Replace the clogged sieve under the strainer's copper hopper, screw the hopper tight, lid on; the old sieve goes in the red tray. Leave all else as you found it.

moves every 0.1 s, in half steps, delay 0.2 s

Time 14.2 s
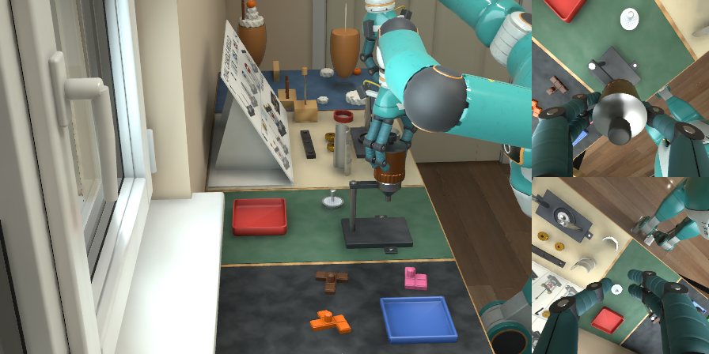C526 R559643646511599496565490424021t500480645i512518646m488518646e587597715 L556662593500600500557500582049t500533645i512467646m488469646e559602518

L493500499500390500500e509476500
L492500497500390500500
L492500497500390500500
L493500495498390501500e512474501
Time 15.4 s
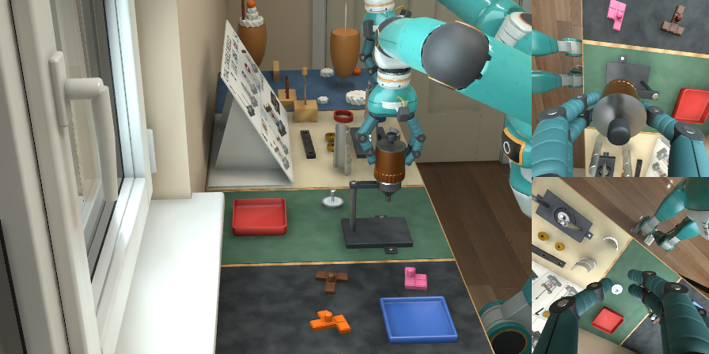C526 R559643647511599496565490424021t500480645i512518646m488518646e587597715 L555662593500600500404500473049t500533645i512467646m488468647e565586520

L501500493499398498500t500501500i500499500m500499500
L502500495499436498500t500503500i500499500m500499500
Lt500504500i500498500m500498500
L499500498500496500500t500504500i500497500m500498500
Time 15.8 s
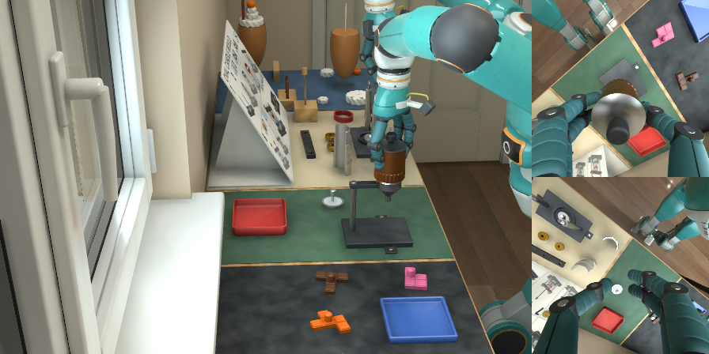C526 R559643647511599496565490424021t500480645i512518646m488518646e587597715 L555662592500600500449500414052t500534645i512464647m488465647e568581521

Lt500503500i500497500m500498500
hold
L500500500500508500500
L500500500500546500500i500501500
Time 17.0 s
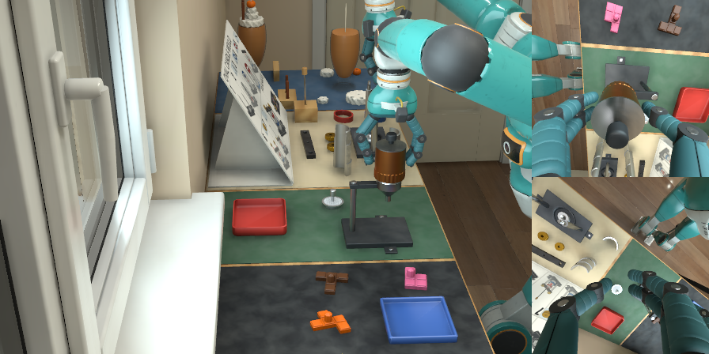C526 R559643646511599496565490424021t500480645i512518646m488518646e587597715 L555662592500600500401500517060t500538645i512462647m488462647e563591519

L501500502500610500500
L500500500500610500500e491522496
L500500500500608500500
L502500499502608499500
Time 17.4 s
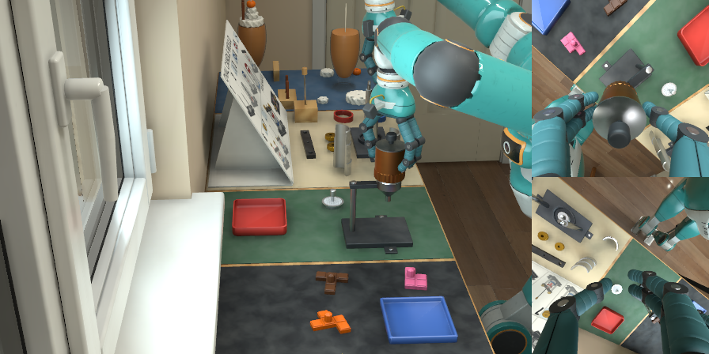C526 R559643646511599496565490424021t500480645i512518646m488518646e587597715 L555662593500600500445500583060t500539645i512462647m488462647e561596518

L502502499502610499500e494520497
L500500500500610500500
L500500500501608502500
L500500500501608502500
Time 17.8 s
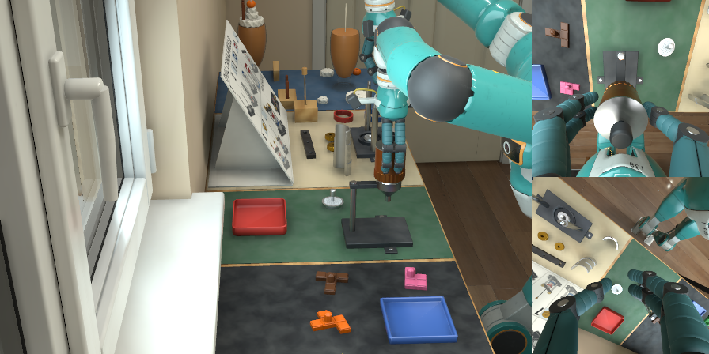C526 R559644646511599496565490424021t500480645i512518646m488518646e587597715 L555662592500600500523500597060t500539645i512462647m488462647e559601518

L502500499500610500500e495516498
L502500499500610500500
L500500500500610500500
L499502498500608500500
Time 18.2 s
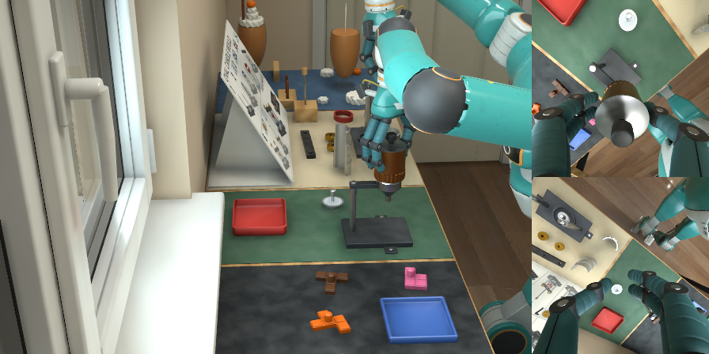C526 R559643646511599496565490424021t500480645i512518646m488518646e587597715 L555662592500600500587500550060t500539645i512462647m488462647e558605517

L499500498500608500500t500496500i500504500m500504500e496518500
Re501496497 L500500500500610500500t500495500i500505500m500505500
L500500500500602500500i500505500m500505500
L500500500500564500500t500499500i500505500m500505500
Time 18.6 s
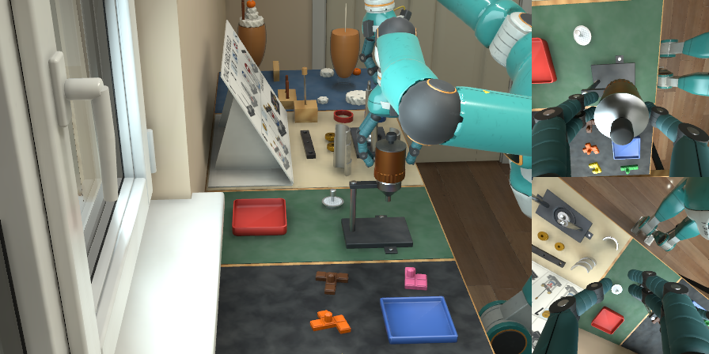C526 R559644646511599496565490424021t500480645i512518646m488518646e587597715 L555662592500600500596500471057t500538645i512464647m488463647e557610517

L499502498500522500500i500501500m500501500
L500500500500504500500t500489498i500509498m500508498
L502500499500492500500t500477494i500517496m500516496
L502500499500454500500t500470491i500524494m500522494
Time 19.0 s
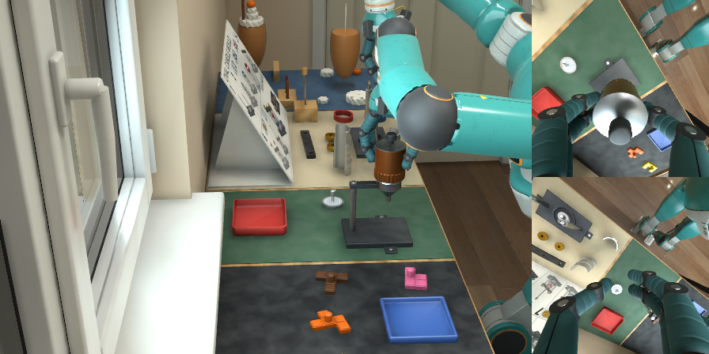C526 R559644646511599496565490424021t500480645i512518646m488518646e587597715 L555662592500600500578500437053t500536645i512466647m488467647e556611517

L501498502500414500500e504482500
L499498503500394500500t500471490i500525493m500522494
L499498503500392500500
L499498503500392500500t500470490e506476503
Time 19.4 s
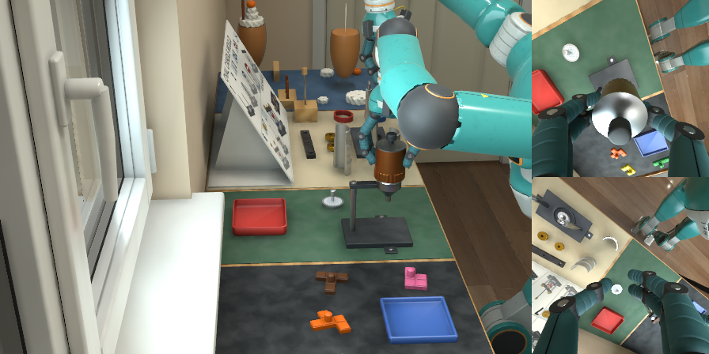C526 R559644646511599496565490424021t500480645i512518646m488518646e587597715 L555662592500600500597500475049t500534645i512467646m488469646e557609517

L497498504500390500500
L496498505500390500500
L495498503500390500500
L493498504501390502500e508474503
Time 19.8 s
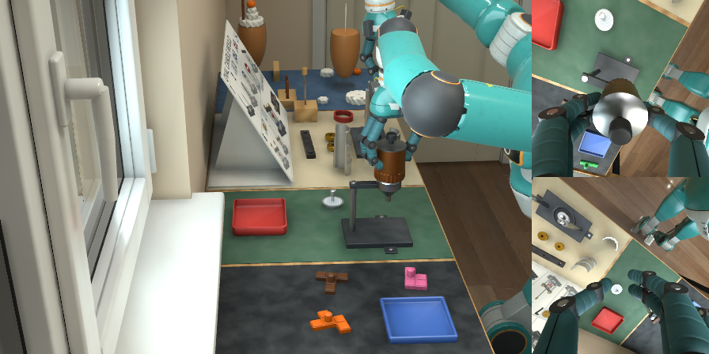C526 R559643646511599496565490424021t500480645i512518646m488518646e587597715 L556662592500600500585500553049t500534645i512467646m488469646e558604517

L492498502501390502500e509474500
L491498500500390500500e509476500
L491498500500390500500e508478503
L490498498498390501500e508478503
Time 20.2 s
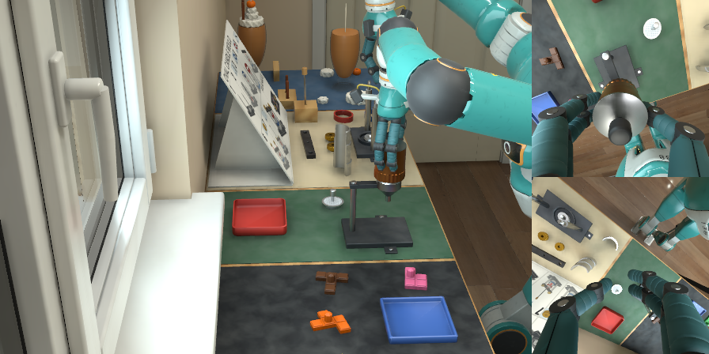C526 R560643647511599496565490424021t500480645i512518646m488518646e587597715 L556662593500600500520500598049t500534645i512467646m488469646e560599518

L489498497498390501500e510476502
L489498497498388501500e510476502
L490500494498390501500e511476499
L492500493498390501500e512474501
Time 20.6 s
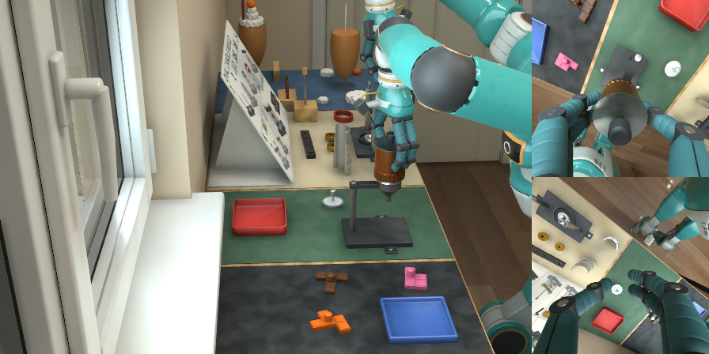C526 R560643647511599496565490424021t500480645i512518646m488518646e587597715 L556662593501600500442500581049t500534645i512467646m488469646e562595519

L492498493498390501500e513474503
L494500492498390501500e513476503
L495500491498390501500e514474502
L495498491497390499500e513474504
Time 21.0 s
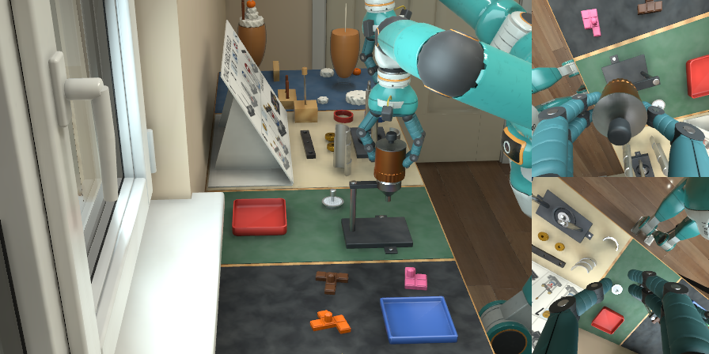C526 R559644647511599496565490424021t500480645i512518646m488518646e587597715 L555662593500600501401500513049t500533645i512467646m488469646e564589519

L497500490497390499500t500478494i500519496m500517496e513474504
L500500491499390498500t500493499i500507499m500506499e516472505
L500500491499398498500t500501500i500499500m500499500
L501500493497436499500t500503500i500499500m500499500
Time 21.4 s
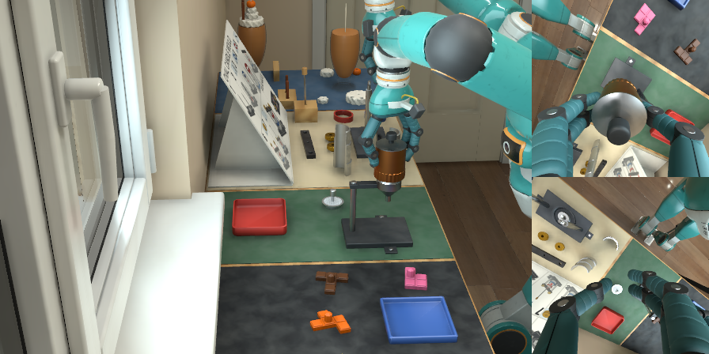C526 R559643647511599496565490424021t500480645i512518646m488518646e587597715 L555661593500600500423500436049t500533645i512466647m488468647e567583521

L502500495498478501500t500504500i500498500m500498500
Lt500504500i500498500m500498500
Li500498500
L499500498500508500500i500498500
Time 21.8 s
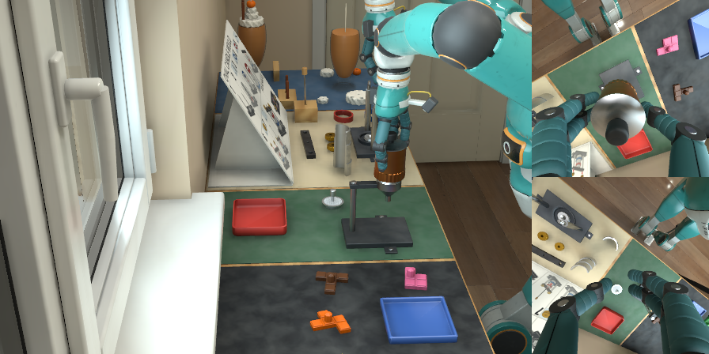C526 R559643646511599496565490424021t500480645i512518646m488518646e587597715 L555661592500600500453500412056t500536645i512463647m488464647e569581521

L500500500500546500500i500499500
L500500500500586500500
L498500501500606500500i500501500m500501499
L498500501500608500500e487524496
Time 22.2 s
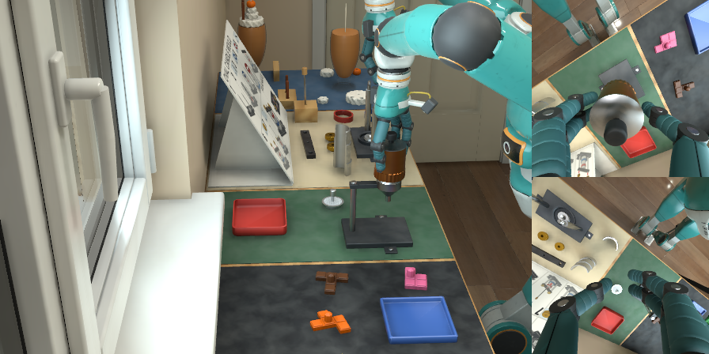C526 R559643647511599496565490424021t500480645i512518646m488518646e587597715 L555661592500600500434500425060t500538645i512461647m488463647e567584520

L500502500500608500500
L501502502500610500500
L500500500500610500500
L500500500500608500500e491520496
